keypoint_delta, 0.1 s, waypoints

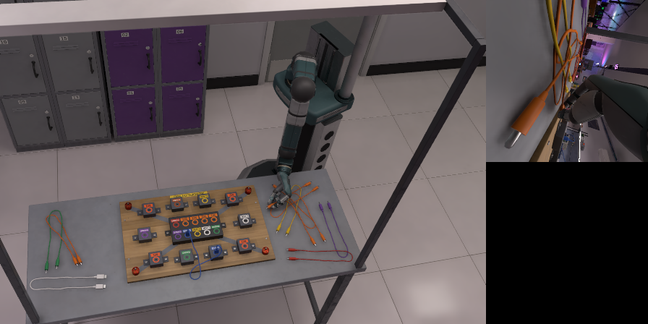R 303 1821 1280, -65 54 -54, 60 -6 -79, 0, tips 14 40 125, 15 61 126, 7 44 66. Base. Camera 1846, 8 77 63, 100 -10 0

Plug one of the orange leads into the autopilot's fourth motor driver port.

R515475504497477484499477486t502508497i502489496m500500498 B500500501
